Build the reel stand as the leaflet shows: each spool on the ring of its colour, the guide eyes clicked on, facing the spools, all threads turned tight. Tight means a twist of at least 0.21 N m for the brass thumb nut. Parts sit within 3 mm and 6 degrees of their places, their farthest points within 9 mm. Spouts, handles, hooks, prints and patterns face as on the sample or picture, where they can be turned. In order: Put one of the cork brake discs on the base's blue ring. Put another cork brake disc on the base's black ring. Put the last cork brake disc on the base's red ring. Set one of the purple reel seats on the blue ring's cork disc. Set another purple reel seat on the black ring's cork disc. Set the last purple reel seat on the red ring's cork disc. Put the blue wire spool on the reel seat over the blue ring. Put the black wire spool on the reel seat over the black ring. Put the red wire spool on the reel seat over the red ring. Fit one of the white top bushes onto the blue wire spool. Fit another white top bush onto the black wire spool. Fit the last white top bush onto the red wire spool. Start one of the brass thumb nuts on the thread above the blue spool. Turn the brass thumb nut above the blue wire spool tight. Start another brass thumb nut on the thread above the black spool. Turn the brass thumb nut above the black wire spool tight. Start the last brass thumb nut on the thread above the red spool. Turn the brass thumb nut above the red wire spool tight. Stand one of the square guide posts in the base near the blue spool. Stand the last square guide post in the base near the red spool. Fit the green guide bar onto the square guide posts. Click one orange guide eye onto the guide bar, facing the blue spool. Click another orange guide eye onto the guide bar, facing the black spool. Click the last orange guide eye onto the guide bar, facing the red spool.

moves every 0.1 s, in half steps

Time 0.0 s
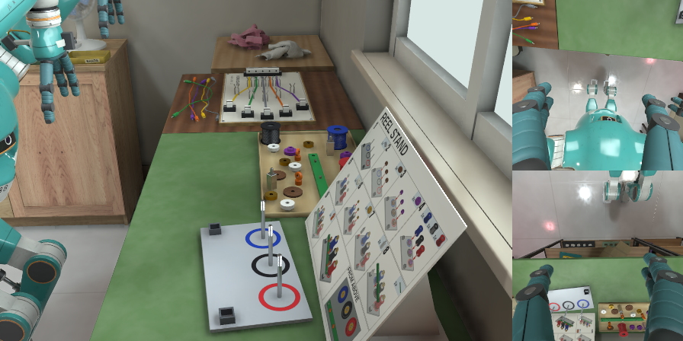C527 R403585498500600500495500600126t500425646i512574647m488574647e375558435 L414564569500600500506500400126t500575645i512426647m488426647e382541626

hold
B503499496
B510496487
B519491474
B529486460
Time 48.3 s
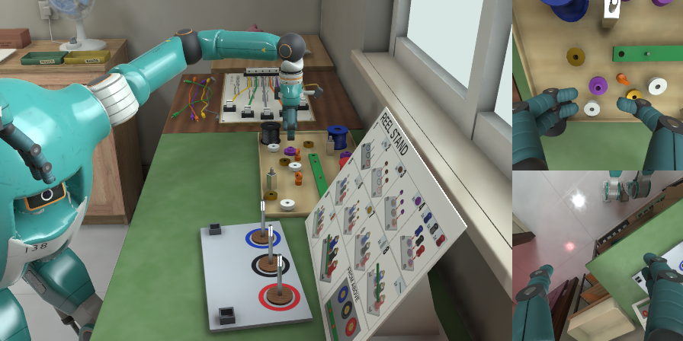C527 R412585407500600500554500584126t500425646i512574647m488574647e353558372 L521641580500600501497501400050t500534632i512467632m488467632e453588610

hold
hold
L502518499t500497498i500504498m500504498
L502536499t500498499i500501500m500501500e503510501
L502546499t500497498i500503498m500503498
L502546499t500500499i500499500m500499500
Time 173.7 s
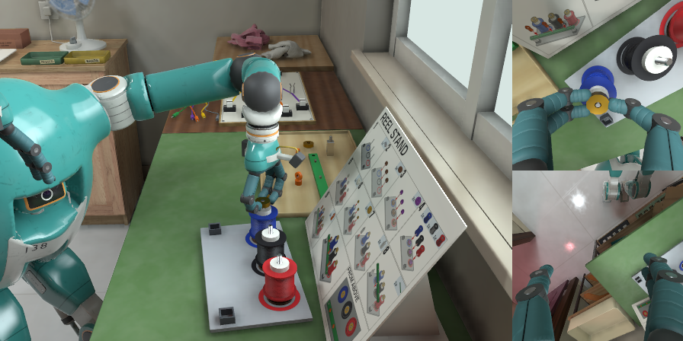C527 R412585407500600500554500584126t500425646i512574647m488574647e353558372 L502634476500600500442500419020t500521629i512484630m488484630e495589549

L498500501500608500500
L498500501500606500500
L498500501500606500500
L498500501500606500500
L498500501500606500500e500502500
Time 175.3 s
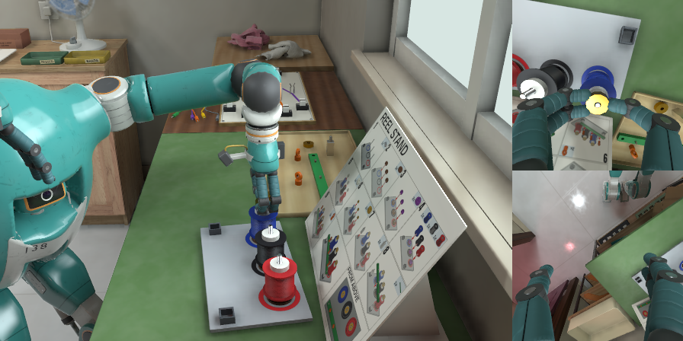C527 R412585407500600500554500584126t500425646i512574647m488574647e353558372 L502634476500600501477499597020t500521629i512484631m488484630e496592548

L499500503500490500500t500499500i500501500m500501500
L500500500500470500500t500502500i500499500m500499500
L500500500500448500500t500503500i500498500m500498500
L501500502500424500500t500504500i500496500m500497500
L501500502500404500500t500507501i500492500m500493500
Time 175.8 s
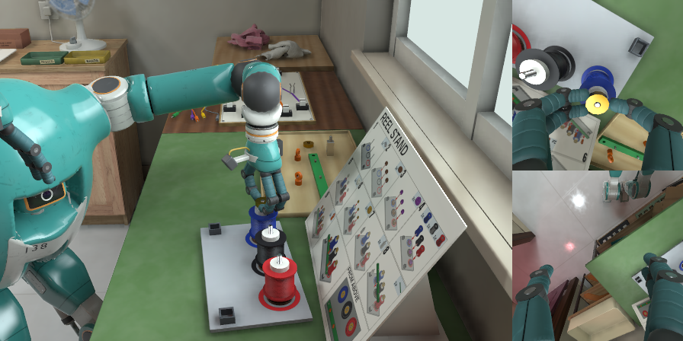C527 R412585407500600500554500584126t500425646i512574647m488574647e353558372 L502634476500600501442499582026t500524629i512481631m488481631e496592548

L500500500500396500500t500504500i500491499m500492499e496490505
L500500500500394500500t500501500i500494499m500495500
L500500500500396500500i500498500
L500500500500396500500
L500500500500394500500i500501500
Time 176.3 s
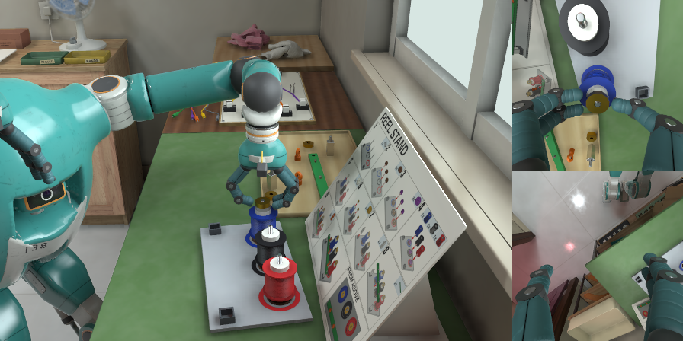C527 R412585407500600500554500584126t500425646i512574647m488574647e353558372 L502634476500600501400500497036t500527629i512473631m488474631e495590549

L500500500500394500500
L500500500500396500500e498490504
L500500500500396500500
L499500498500394500500
L499500498500394500500
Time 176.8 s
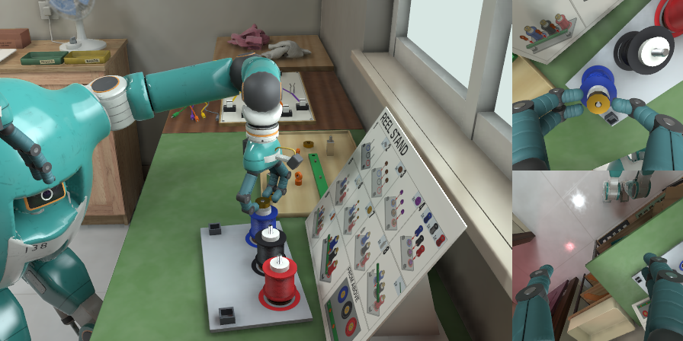C527 R412585407500600500554500584126t500425646i512574647m488574647e353558372 L502634476500600500448500414035t500527629i512474630m488474631e495589549

L500500500500396500500e498492501
L500500500500396500500
L500500500500396500500
L500500500500394500500
L500500500500394500500e498490504
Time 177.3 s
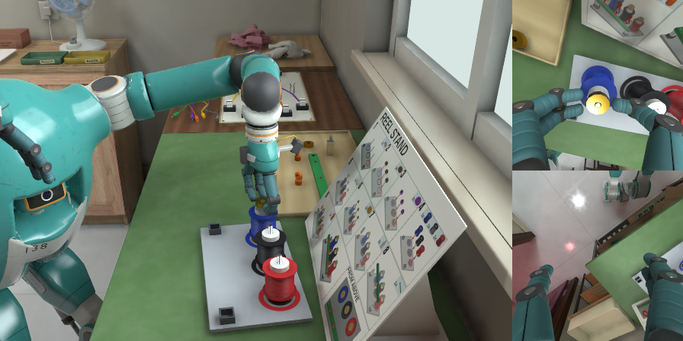C527 R412585407500600500554500584126t500425646i512574647m488574647e353558372 L501634476500600500533500406035t500527629i512474630m488474631e495587549

L500500500500394500500
L500500500500396500500
L500500500500396500500
L501500502500394500500e497486502
L501500502500394500500
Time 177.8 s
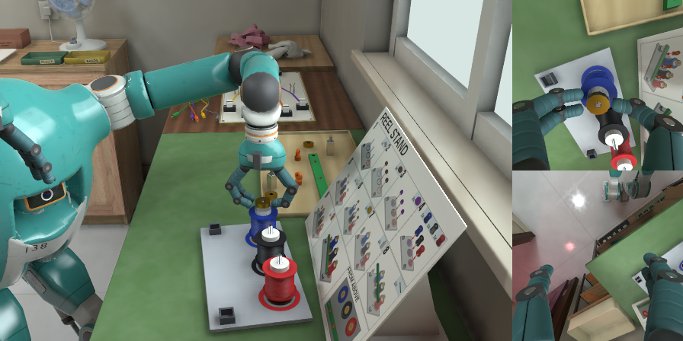C527 R412585407500600500554500584126t500425646i512574647m488574647e353558372 L502634476500600500599500487035t500527629i512474630m488474631e494585550

L500498500500396500500
L500500500501396502500
L500500500501394502500
L500500500500394500500
L499500498499396498500
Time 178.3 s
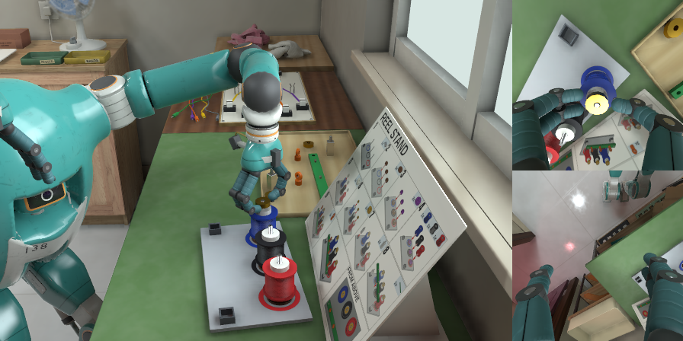C527 R412585407500600500554500584126t500425646i512574647m488574647e353558372 L502634476500600501565499576035t500527629i512474630m488474631e494583550

L500500500500404500500e497488499
L500500500500438500500
hold
hold
hold
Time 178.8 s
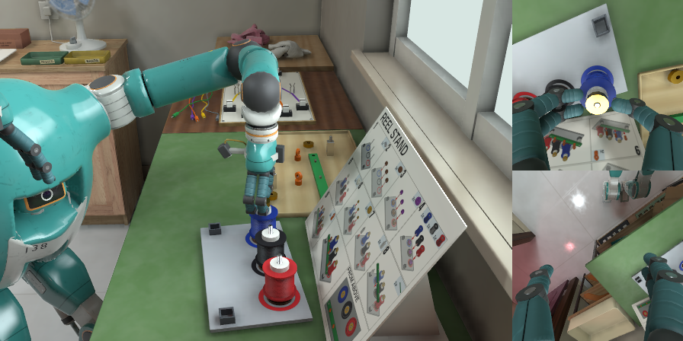C527 R412585407500600500554500584126t500425646i512574647m488574647e353558372 L501634476500600501524499597035t500527629i512474630m488474631e494582550

L500500500500502500500t500495500i500505500m500505500
L500500500500504500500
L500500500500506500500i500505500m500505500
L500500500500506500500t500498500i500505500m500505500
L500500500500506500500t500503500i500505500m500505500
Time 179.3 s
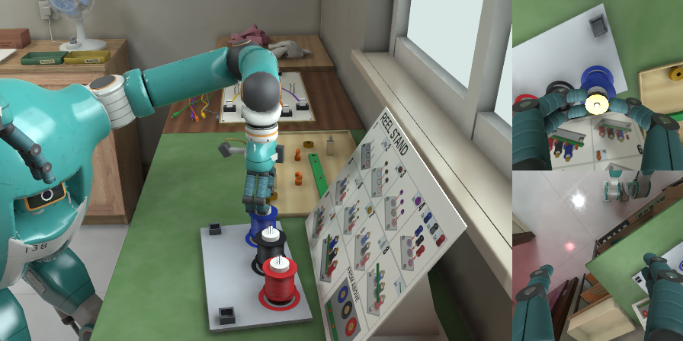C527 R412585407500600500554500584126t500425646i512574647m488574647e353558372 L501634476500600501528499596025t500522630i512480630m488480631e494582550

L500500500500508500500i500505500m500505500
L500500500500518500500t500500499i500501499m500501499
L501500502500534500500t500494498i500503498m500504498
L501500502500566500500t500489495i500506496m500506496
L498500501500592500500t500489495i500508496m500508496
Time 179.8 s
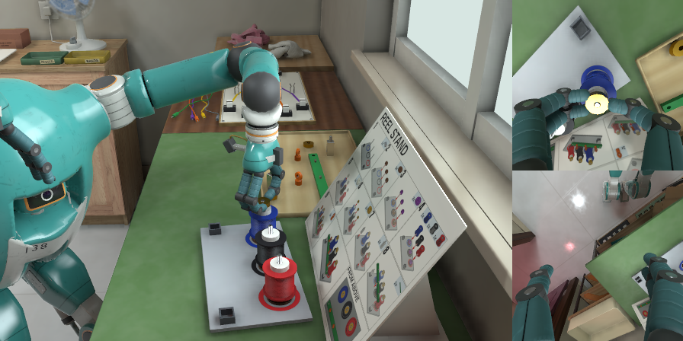C527 R412585407500600500554500584126t500425646i512574647m488574647e353558372 L502634476500600501563499578021t500521628i512482630m488482630e494583550

L498500501500604500500t500490496i500510496m500510496
L498500501500606500500i500509497e500500500
L498500501500606500500
L498500501500606500500
L499500503500606500500
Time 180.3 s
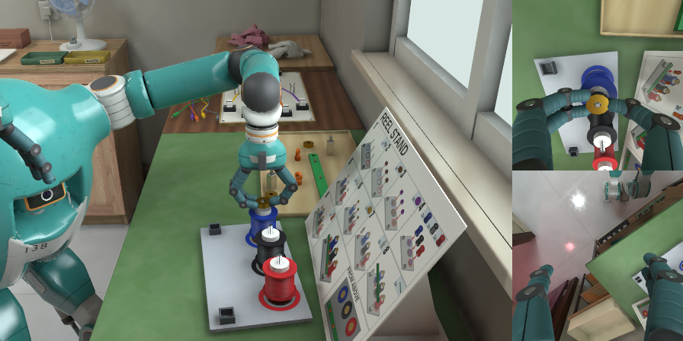C527 R412585407500600500554500584126t500425646i512574647m488574647e353558372 L502634476500600500600500490020t500521629i512483630m488483630e494585550

L499500503500608500500
L498500501500606500500
L500500500500606500500e500500500
L501500502500606500500
L499500503499606498500
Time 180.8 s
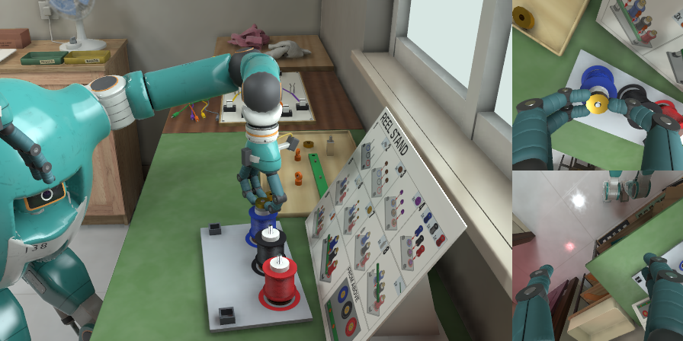C527 R412585407500600500554500584126t500425646i512574647m488574647e353558372 L501634476500600500554501416020t500521629i512483630m488483630e495586549

L499500503500606500500
L501500502500606500500
L500502500500606500500
L500500500500606500500e501502497
L500500500500606500500
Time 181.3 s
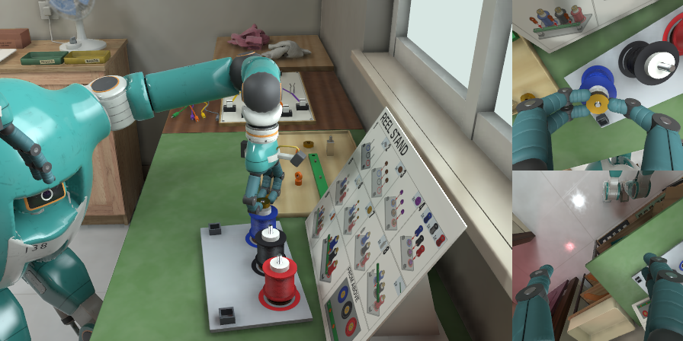C527 R412585407500600500554500584126t500425646i512574647m488574647e353558372 L501634476500600501449500414020t500521629i512484630m488484630e495588549

L500500500500606500500
L500500500500606500500
L500500500500606500500
L500500500500608500500e500502500
L500502500500608500500
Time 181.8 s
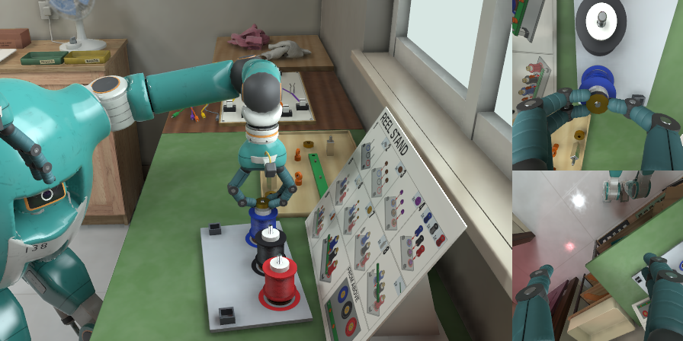C527 R412585407500600500554500584126t500425646i512574647m488574647e353558372 L502634476500600501400500496020t500521629i512483630m488484630e495590548

L500500500500606500500
L498500501500606500500
L498500501500606500500
L500500500500606500500e501502502
L498502501500606500500
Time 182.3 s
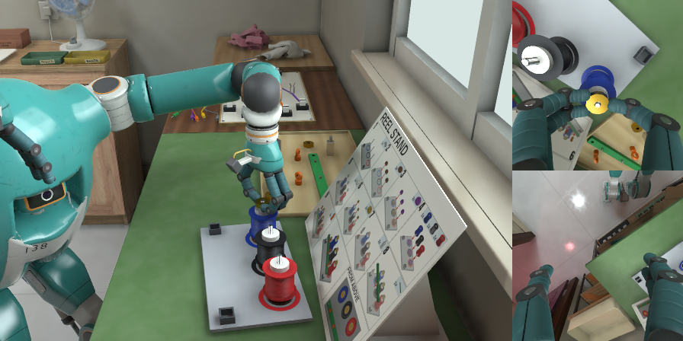C527 R412585407500600500554500584126t500425646i512574647m488574647e353558372 L502634476500600501443499582020t500521629i512483630m488484630e496592548

L498500501500600500500
L498500501500562500500
L500500500500522500500
hold
hold
hold
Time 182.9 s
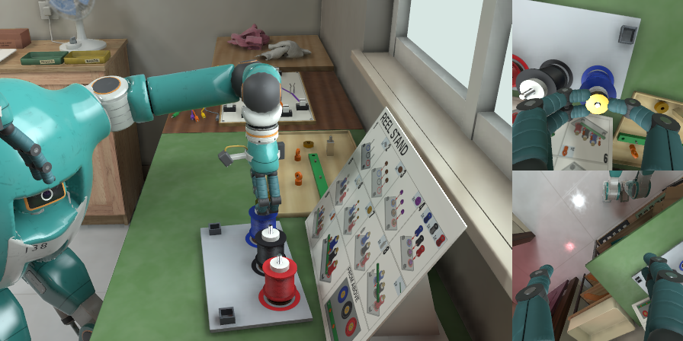C527 R412585407500600500554500584126t500425646i512574647m488574647e353558372 L502634476500600501477499597020t500521629i512483630m488483630e496593548

L498500501500496500500t500495497i500504498m500504498
L498500501500490500500t500499500i500501500m500501500
L498500501500470500500t500502500i500499500m500499500
L500500500500448500500t500503500i500498500m500498500
L500502500500424500500t500504500i500496500m500497500e500492504
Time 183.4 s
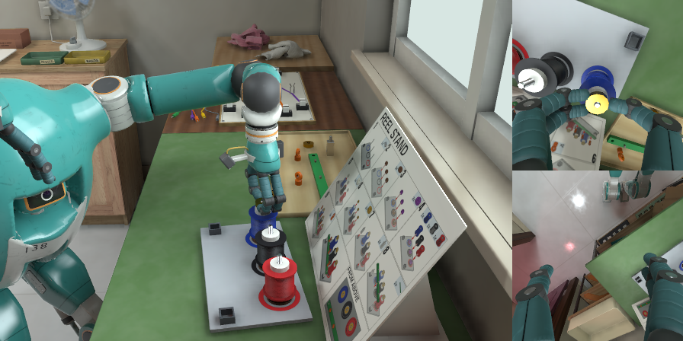C527 R412585407500600500554500584126t500425646i512574647m488574647e353558372 L501634476500600501456499590024t500523629i512482631m488481631e496593548

L500502500500404500500t500506501i500493500m500493500
L501500502500396500500t500504500i500492500m500493500
L500500500500394500500t500502500i500495500m500495500
L500500500500396500500i500498500m500498500
L500500500500396500500t500499500e497490507
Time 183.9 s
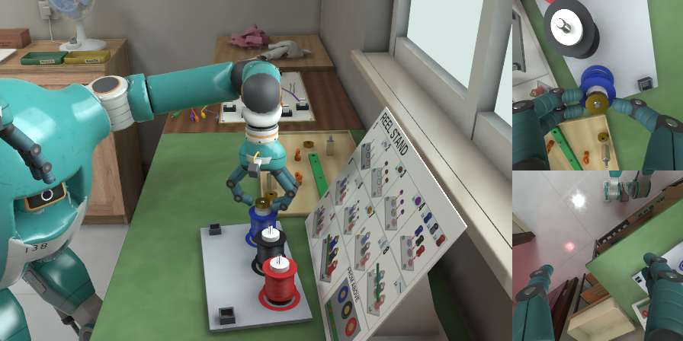C527 R412585407500600500554500584126t500425646i512574647m488574647e353558372 L501635476500600501401500517036t500528629i512474631m488474631e496591548

L500498500500394500500
L500498500500394500500
L500500500500396500500
L500500500500396500500
L500500500500394500500e498490504
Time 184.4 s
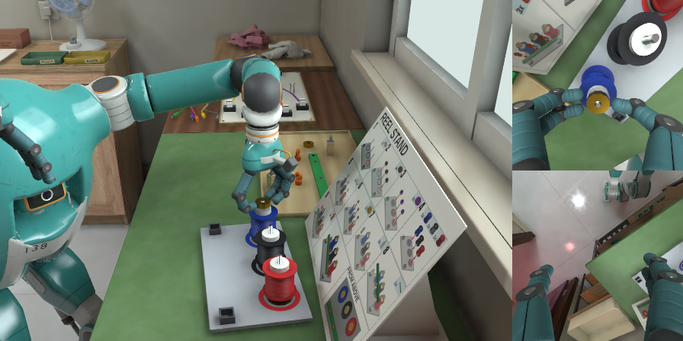C527 R412585407500600500554500584126t500425646i512574647m488574647e353558372 L501634476499600501432500427035t500527629i512474631m488474631e495590549

L500500500500396500500
L500500500500394500500
L500500500500394500500
L500500500500396500500
L500500500500396500500e497486499
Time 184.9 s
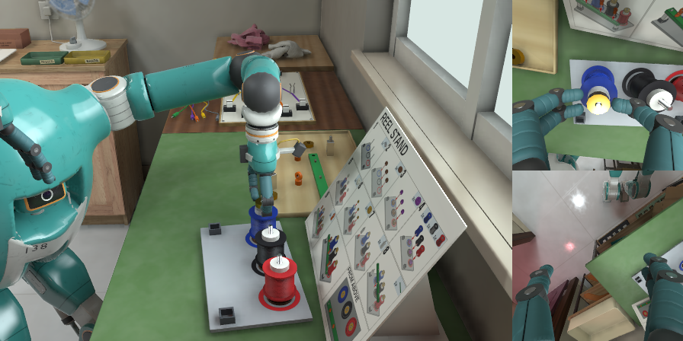C527 R412585407500600500554500584126t500425646i512574647m488574647e353558372 L501635476500600500524500403035t500527629i512474631m488474631e495588549

L500500500500394500500
L500500500500394500500
L500500500500396500500
L500500500500394500500
L500500500500394500500
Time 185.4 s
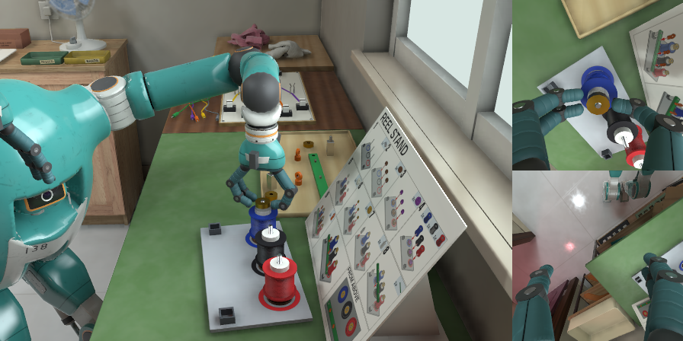C527 R412585407500600500554500584126t500425646i512574647m488574647e353558372 L501635476500600500595500467035t500527629i512474631m488474631e494586550

L500500500501396502500
L500500500501396502500e497486499
L500500500500394500500
L500500500500394500500
L500500500500394500500
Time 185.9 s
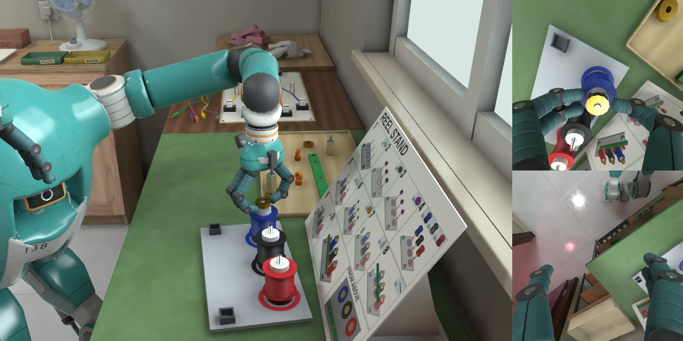C527 R412585407500600500554500584126t500425646i512574647m488574647e353558372 L501635476500600501579500562035t500527629i512474631m488474631e494583550

L502500499500396500500
L500500500500402500500
L500500500500440500500
L500500500500478500500
hold
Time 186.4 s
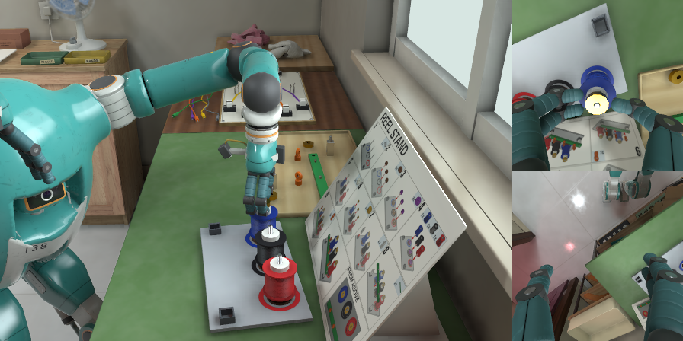C527 R412585407500600500554500584126t500425646i512574647m488574647e353558372 L502635476500600501524499597035t500527629i512474631m488474631e494583550

hold
L500500500500504500500t500496500i500504500m500505500
L500500500500506500500t500495500i500505500
L500500500500506500500i500505500m500505500
L500500500500506500500i500505500m500505500
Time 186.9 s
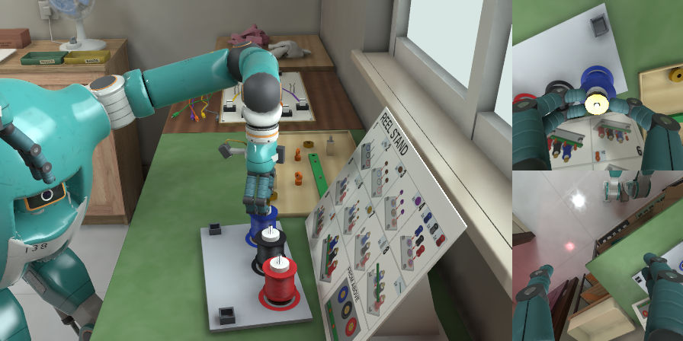C527 R412585407500600500554500584126t500425646i512574647m488574647e353558372 L502635476500600501526499597028t500523629i512477631m488478631e494583550

L500500500500506500500t500498500i500505500m500505500
L500500500500508500500t500498500i500505500m500505500
L500500500500518500500t500502500i500501500m500501500
L500500500500534500500t500498498i500503498m500503498e498494501
L500500500500564500500t500493496i500506497m500506496
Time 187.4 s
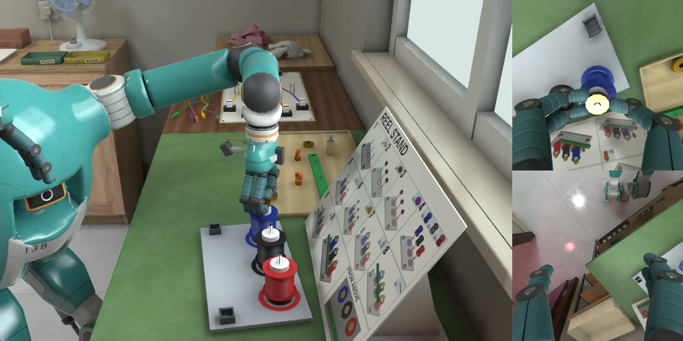C527 R412585407500600500554500584126t500425646i512574647m488574647e353558372 L502635476500600501542500591024t500522629i512482631m488482631e494583550

L500500500500592500500t500489495i500508496m500508496
L500500500500604500500m500508496
L498500501500606500500t500490495i500509496m500509496
L498498501500606500500t500490496
L498500501500606500500e500500500
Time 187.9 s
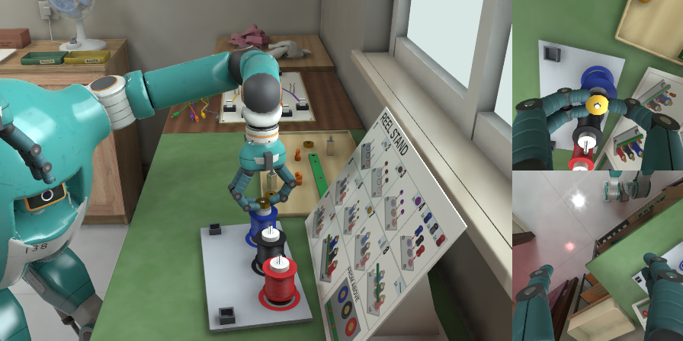C527 R412585407500600500554500584126t500425646i512574647m488574647e353558372 L502635476500600501598500520020t500520629i512483630m488483630e494585549

L498500501500606500500
L498498501500608500500
L498500501500608500500
L498500501500606500500
L498500501500606500500
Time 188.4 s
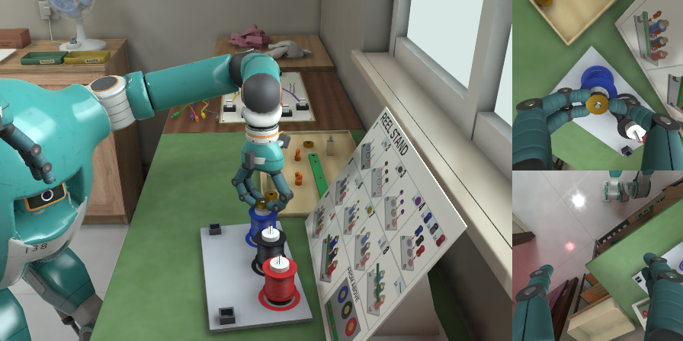C527 R412585407500600500554500584126t500425646i512574647m488574647e353558372 L502635476500600501570501428020t500520629i512483630m488483630e495587549

L498500501500606500500e500500500
L498500501500606500500
L499500503500606500500
L499500503500606500500
L498500501500606500500
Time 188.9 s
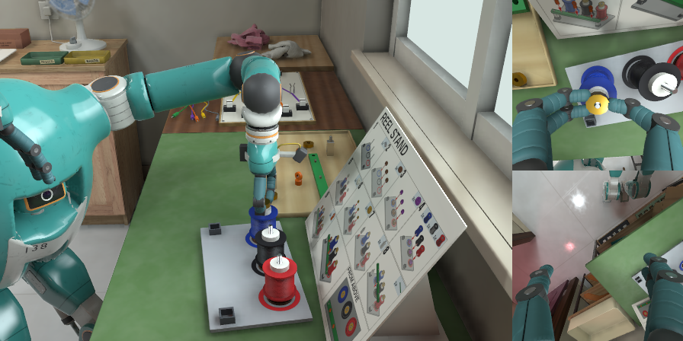C527 R412585407500600500554500584126t500425646i512574647m488574647e353558372 L502635476500600501477501403020t500520629i512483630m488483630e495588549

L498500501500606500500
L499500503500606500500e499500503
L501500502500608500500
L501500502500606500500
L501500502500606500500
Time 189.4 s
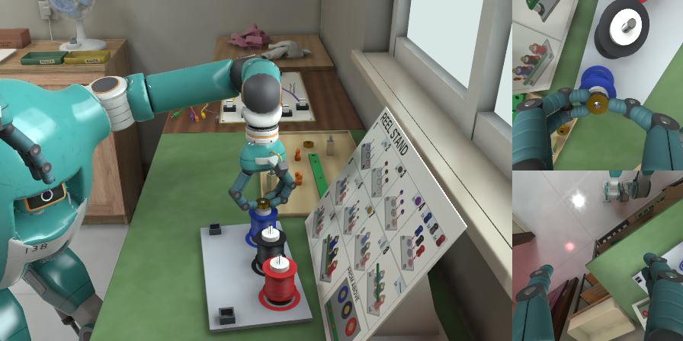C527 R412585407500600500554500584126t500425646i512574647m488574647e353558372 L501635476500600501406500467020t500520629i512483630m488483630e495590549

L500500500500606500500
L500500500500606500500
L501500502500608500500e499502503
L501500502500606500500
L500500500500606500500
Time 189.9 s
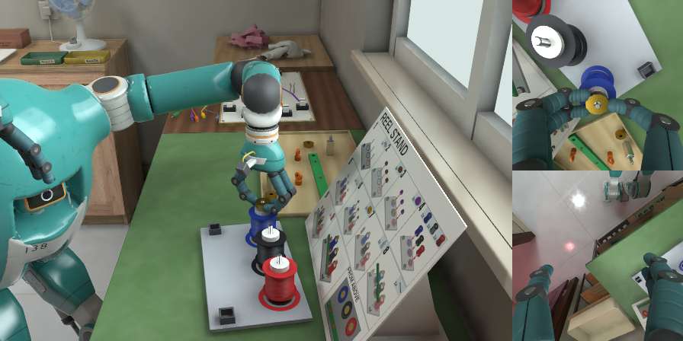C527 R412585407500600500554500584126t500425646i512574647m488574647e353558372 L501635476500600501421499562020t500520629i512483630m488483630e496592548

L500500500500606500500
L500500500498598501500
L500500500500562500500
L500500500500524500500
hold
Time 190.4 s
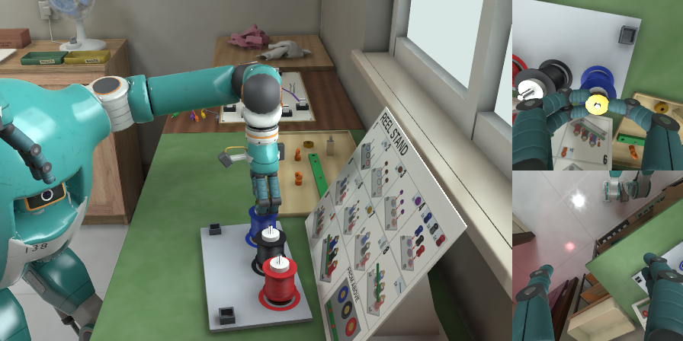C527 R412585407500600500554500584126t500425646i512574647m488574647e353558372 L501635476500600501478499597020t500520629i512483630m488483630e496593548

hold
hold
L500500500500496500500t500495498i500504499m500504499
L500500500500490500500t500499500i500501500m500501500e499492503
L500500500500470500500t500502500i500499500m500499500
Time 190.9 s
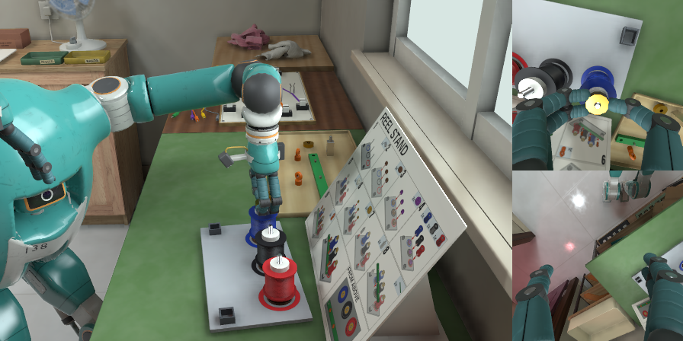C527 R412585407500600500554500584126t500425646i512574647m488574647e353558372 L501635476500600501472499596022t500521629i512483631m488482631e496593548

L500500500500448500500t500503500i500497500m500497500
L501500502500420500500t500504499i500496499m500496499
L501500502500400500500t500506501i500493500m500493500
L498500501500392500500t500504500i500493500m500494500
L500500500500390500500t500501500i500496500e498492504
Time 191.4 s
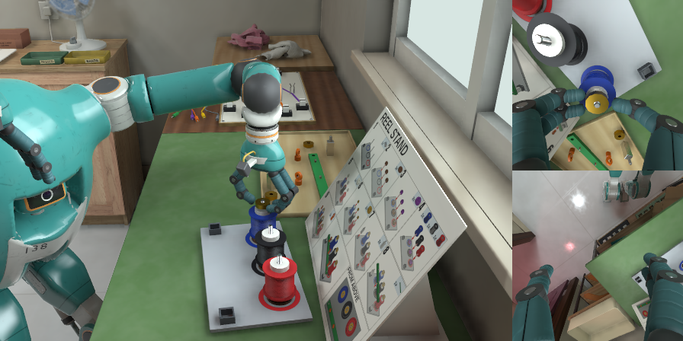C527 R412585407500600500554500584126t500425646i512574647m488574647e353558372 L501635476500600501410499543035t500527629i512475630m488476631e496592549

L500500500500388500500
L500500500500388500500
L500502500500390500500
L500500500500390500500e498490504
L500500500500390500500
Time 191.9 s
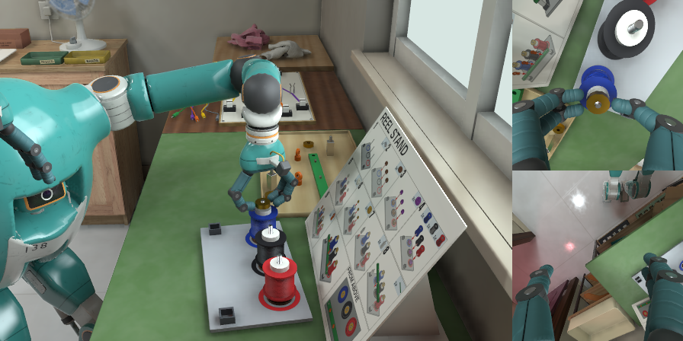C527 R412585407500600500554500584126t500425646i512574647m488574647e353558372 L502635476500600500412500452035t500526629i512475630m488474631e495590549

L499498498500390500500
L500500500500388500500
L500500500500388500500e498492501
L500500500500390500500
L500500500500390500500
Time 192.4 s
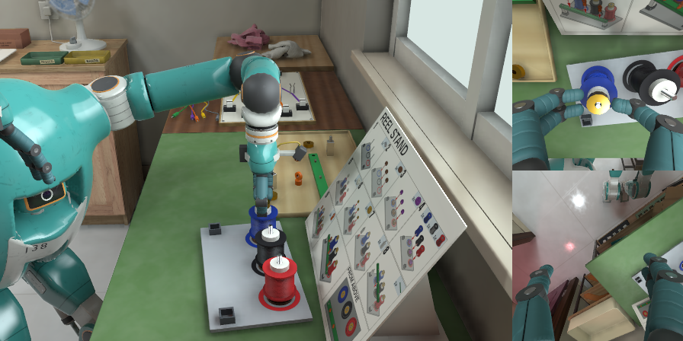C527 R412585407500600500554500584126t500425646i512574647m488574647e353558372 L501635476500600500507500400035t500526629i512475630m488474631e495588549

L500500500500390500500e498492501
L500500500500388500500
L500500500500388500500
L500500500500390500500e498492501
L500500500500390500500
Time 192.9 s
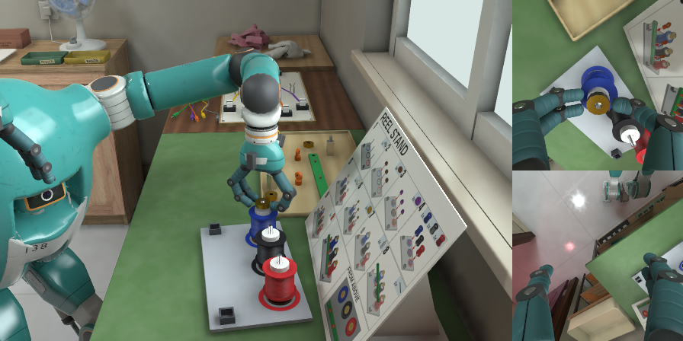C527 R412585407500600500554500584126t500425646i512574647m488574647e353558372 L501635476500600501590500456035t500526629i512475630m488474631e495586550

L500500500500390500500
L500500500500390500500e497486502
L500500500500388500500
L500498500500390500500
L500500500498396501500
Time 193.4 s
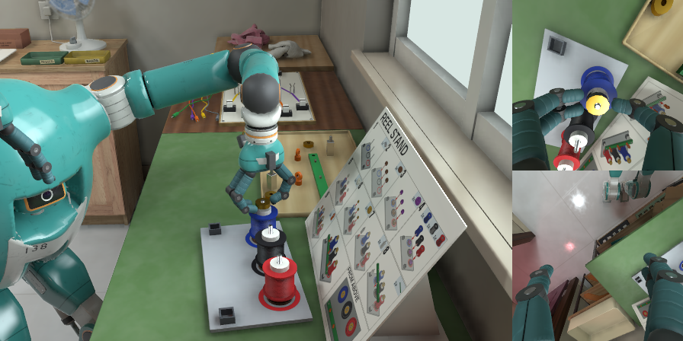C527 R412585407500600500554500584126t500425646i512574647m488574647e353558372 L501635476500600501584499555035t500526629i512475630m488474631e494584550

L500500500498436501500
L500500500500478500500
hold
L500500500500500500500
hold
Lt500494501i500504501m500504500
L500500500500502500500t500493501m500505500
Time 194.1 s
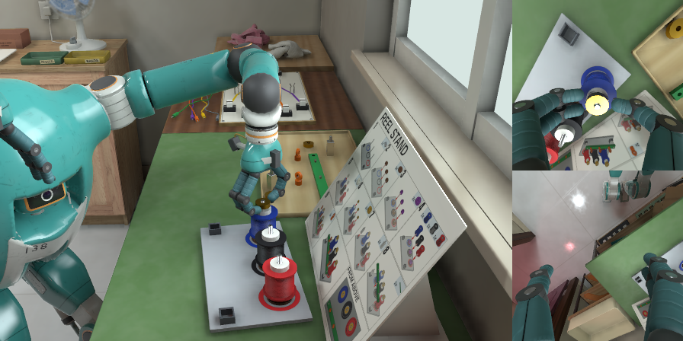C527 R412585407500600500554500584126t500425646i512574647m488574647e353558372 L501635476500600500572500570033t500525629i512475630m488475631e494584550

L500500500500506500500t500494500i500505500m500505500
L500500500500506500500t500502500i500505500m500505500
L499500498500506500500i500506500m500505500
L499500498500506500500i500505500m500500499
L502500499500508500500i500505500m500499500
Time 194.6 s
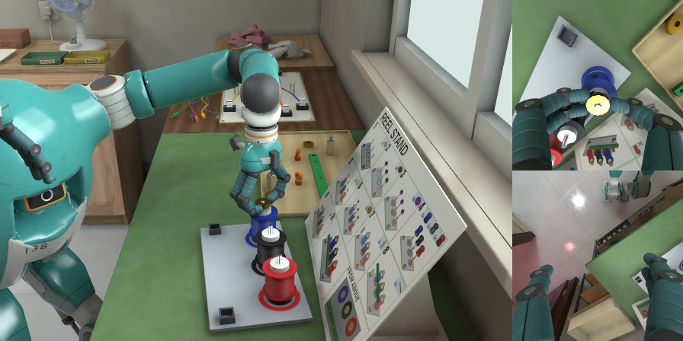C527 R412585407500600500554500584126t500425646i512574647m488574647e353558372 L501635476500600500575500566025t500524630i512483631m488481631e494584550

L503500501500518500500t500496498i500503498m500503498
L501500502500534500500t500490495i500507496m500509497
L501502502500564500500t500487493i500510494m500511495
L500500500500592500500t500487494i500511494m500511496
L500500500500602500500m500510496e500500500
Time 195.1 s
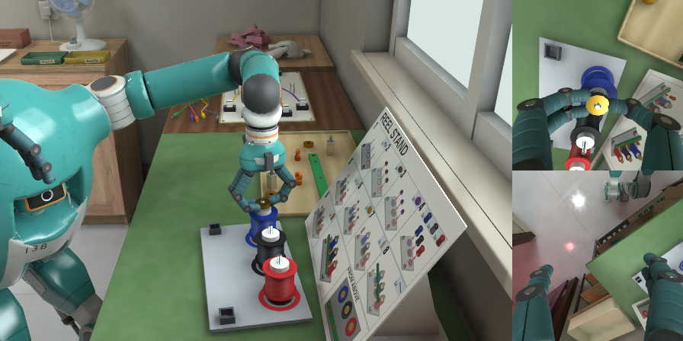C527 R412585407500600500554500584126t500425646i512574647m488574647e353558372 L501635476500600500597500524020t500521628i512484630m488483629e494585550

L500500500500604500500t500486494i500512494m500511495
L500498500500606500500t500485492i500514493m500513494
L500500500500606500500t500483490i500515492m500514493
L500500500500604500500t500482490i500516492m500515493
L498500501499604498500
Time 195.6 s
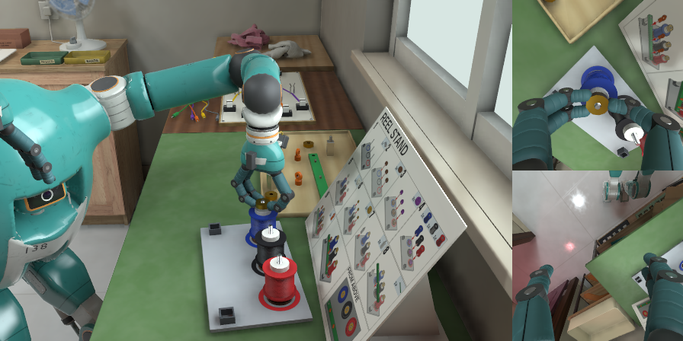C527 R412585407500600500554500584126t500425646i512574647m488574647e353558372 L502635476499600500574501433019t500520629i512485630m488484629e495587549

L498500501499606498500t500484491i500514493m500513494e500500500
L500500500500606500500t500482490i500515492m500514493
L500500500500606500500
L498500501500606500500
L498500501500606500500t500483491i500514493
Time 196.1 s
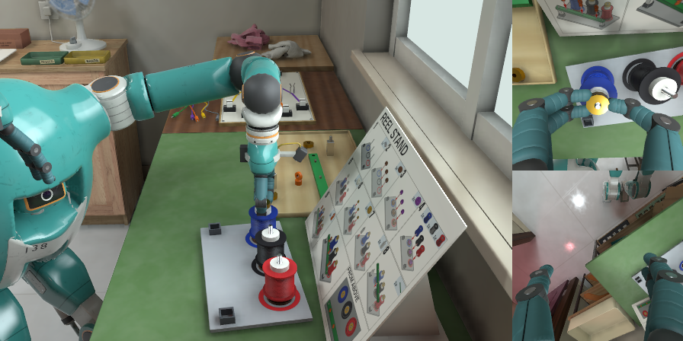C527 R412585407500600500554500584126t500425646i512574647m488574647e353558372 L502635476500600500483500401019t500521629i512485630m488484630e495589549

L498500501500606500500t500487493i500511495m500511495e501502497
L498500501500606500500t500485492i500513494m500512494
L498500501500606500500t500483490i500515492m500514493
L498500501500606500500t500482489
L498500501500606500500
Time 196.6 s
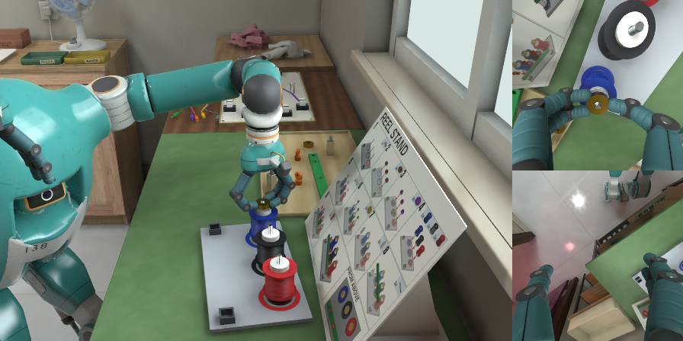C527 R412585407500600500554500584126t500425646i512574647m488574647e353558372 L502635476500600501408500460019t500520629i512484630m488484630e495590549

L498500501500606500500e499502503
L498500501500600500500
L499500503500562500500
hold
hold
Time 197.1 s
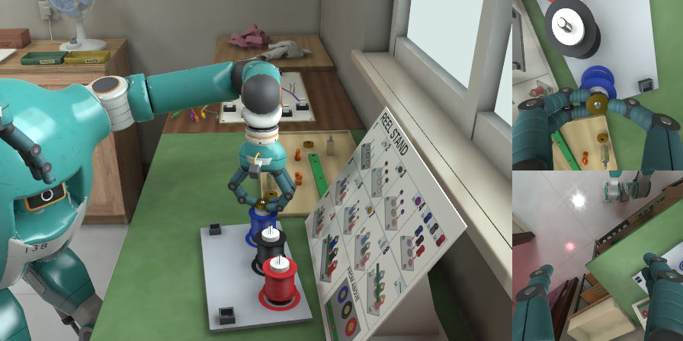C527 R412585407500600500554500584126t500425646i512574647m488574647e353558372 L502635476500600501403500525019t500520628i512484631m488485630e496591549

L498500501500502500500
hold
hold
L500500500498522501500
L500500500498540501500
L498500501500548500500
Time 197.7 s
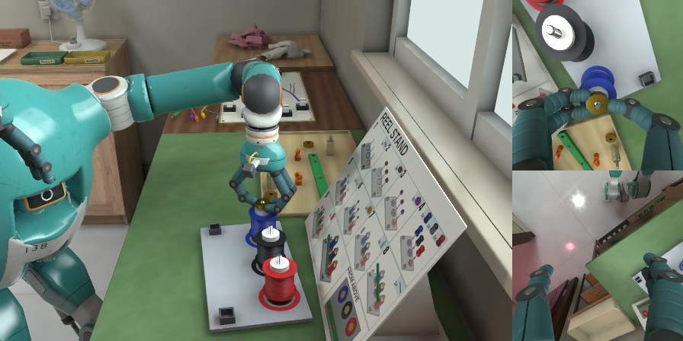C527 R412585407500600500554500584126t500425646i512574647m488574647e353558372 L502635476500600500409500542019t500520629i512484631m488485630e496592549

L498500501500546500500
L500500500500530500500
hold
Lt500483490i500518490
hold
hold
